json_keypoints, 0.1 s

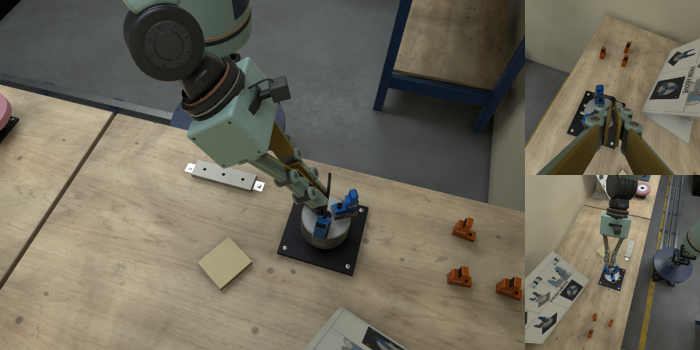R 520 -658 178, 58 1 -82, 16 -98 11, 5. Camera 582 -992 778, -22 48 -85, 95 32 -6
{"arm": {"points": [450.2, -658.8, 275.6, 517.6, -645.8, 176.3, 521.6, -669.9, 179.0]}}

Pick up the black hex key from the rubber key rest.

{"arm": {"points": [450.9, -659.4, 276.2, 516.7, -640.3, 176.0, 522.5, -675.2, 179.6]}}
